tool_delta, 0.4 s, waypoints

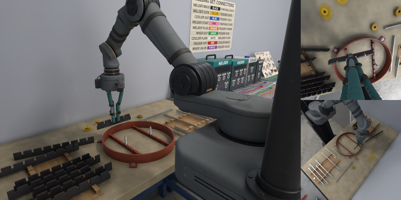R -160 344 832, 0 100 0, 32 0 95, 10. Base. Camera 440, 0 30 95, 100 1 0

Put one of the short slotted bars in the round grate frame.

R485547519500500500490 B500500500
